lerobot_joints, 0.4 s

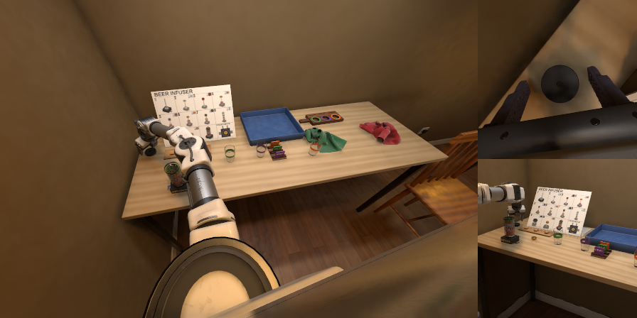R joints 4 84 -101 39 -78 48 -13, 988 265 45, 36 37 -86, 71 -70 0, 82. Torso joints 673. Camera 244 -24 661, 63 -20 -75, -30 -95 0
{"j1.pos": 4.3, "j2.pos": 83.7, "j3.pos": -101.0, "j4.pos": 39.4, "j5.pos": -78.2, "j6.pos": 47.7, "j7.pos": -13.3, "grip.pos": 75, "t1.pos": 672.7}

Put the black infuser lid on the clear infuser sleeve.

{"j1.pos": 2.9, "j2.pos": 81.4, "j3.pos": -101.0, "j4.pos": 36.3, "j5.pos": -78.2, "j6.pos": 46.3, "j7.pos": -14.8, "grip.pos": 51, "t1.pos": 672.8}
